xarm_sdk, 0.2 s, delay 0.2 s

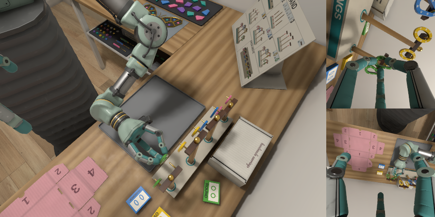R 452 23 436, 0 0 -100, 0 100 0, 142, tips 0 -82 147, 71 41 147, -71 41 147. L 577 252 130, 94 33 -11, -23 82 53, 23, tips 0 19 146, 17 -9 146, -17 -10 146. Base. Camera 742 191 690, -46 23 -86, 50 87 -3
right.set_servo_cartesian([452.3, 22.6, 435.7, -179.9, -0.1, -180.0])
right.set_gripper_position(850)
right.move_thumb(0.0, -81.8, 146.7)
right.move_index(70.7, 40.8, 146.7)
right.move_middle(-70.7, 40.8, 146.7)
left.set_servo_cartesian([576.7, 252.2, 129.7, 101.8, 57.2, 119.6])
left.set_gripper_position(137)
left.move_thumb(0.0, 19.4, 145.7)
left.move_index(16.7, -9.3, 145.8)
left.move_middle(-16.9, -10.3, 145.8)
base.move(0.0, 0.0, 0.0)

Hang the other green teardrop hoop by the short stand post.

right.set_servo_cartesian([452.5, 22.6, 435.6, -179.9, -0.2, -180.0])
left.set_servo_cartesian([596.1, 258.6, 126.0, 101.1, 57.3, 119.0])
left.set_gripper_position(49)
left.move_thumb(0.0, 16.3, 144.5)
left.move_index(11.7, -6.7, 143.7)
left.move_middle(-12.1, -7.2, 143.5)
base.move(0.1, -0.1, 0.0)
